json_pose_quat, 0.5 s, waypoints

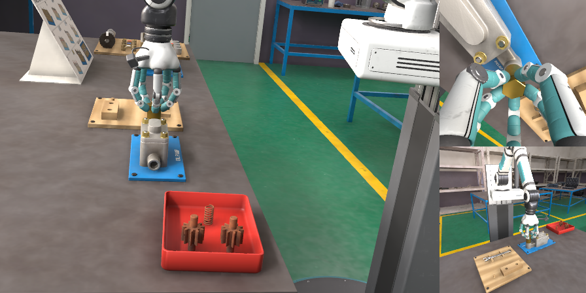R 579 57 98, 0 0 -100, 27 -96 0, 25, tips 0 -20 145, 20 -9 145, 14 17 146, -10 17 145, -18 -3 146. Camera 346 1198 441, 6 -94 -35, -99 -10 9
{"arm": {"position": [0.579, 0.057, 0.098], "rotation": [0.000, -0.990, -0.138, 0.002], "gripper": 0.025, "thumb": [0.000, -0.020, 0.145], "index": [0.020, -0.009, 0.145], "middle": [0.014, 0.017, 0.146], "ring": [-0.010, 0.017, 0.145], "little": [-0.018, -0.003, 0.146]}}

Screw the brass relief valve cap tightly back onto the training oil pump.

{"arm": {"position": [0.580, 0.058, 0.100], "rotation": [0.001, -0.998, 0.063, 0.002], "gripper": 0.010, "thumb": [0.000, 0.006, 0.127], "index": [-0.015, 0.011, 0.115], "middle": [-0.013, -0.015, 0.114], "ring": [0.008, -0.017, 0.117], "little": [0.020, -0.001, 0.116]}}
